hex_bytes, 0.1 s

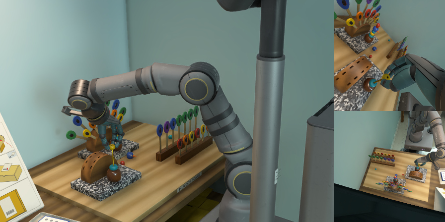R -177 561 1226, 0 100 0, 59 0 80, 14, tips 13 26 104, 18 53 105, 3 53 105. Base. Camera 717, -1 35 94, 100 2 0

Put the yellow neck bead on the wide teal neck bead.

801800816800800800FF5800800800800800800800800800800800800
